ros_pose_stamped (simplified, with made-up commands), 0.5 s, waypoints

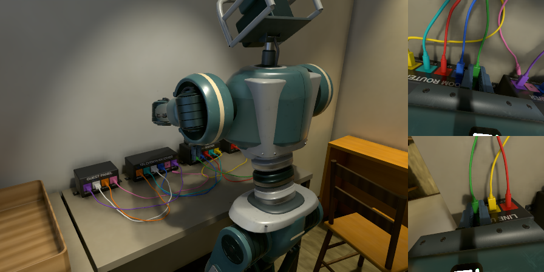R 502 -391 48, 1 0 -100, 0 100 0, 14. L 498 -75 48, 1 0 -100, 0 100 0, 14. Base. Camera -535 617 609, 77 -55 -34, -58 -82 1
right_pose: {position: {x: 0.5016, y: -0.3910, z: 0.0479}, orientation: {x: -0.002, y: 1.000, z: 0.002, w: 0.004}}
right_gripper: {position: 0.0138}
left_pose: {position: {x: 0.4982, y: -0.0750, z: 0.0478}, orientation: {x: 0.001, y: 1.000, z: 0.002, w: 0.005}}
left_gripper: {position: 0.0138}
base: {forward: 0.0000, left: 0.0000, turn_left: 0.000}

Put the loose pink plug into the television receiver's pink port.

right_pose: {position: {x: 0.5005, y: -0.3908, z: 0.0496}, orientation: {x: -0.002, y: 1.000, z: 0.000, w: 0.000}}
right_gripper: {position: 0.0288}
left_pose: {position: {x: 0.4971, y: -0.0745, z: 0.0496}, orientation: {x: -0.003, y: 1.000, z: 0.000, w: 0.001}}
left_gripper: {position: 0.0288}
base: {forward: 0.0007, left: -0.0001, turn_left: 0.000}
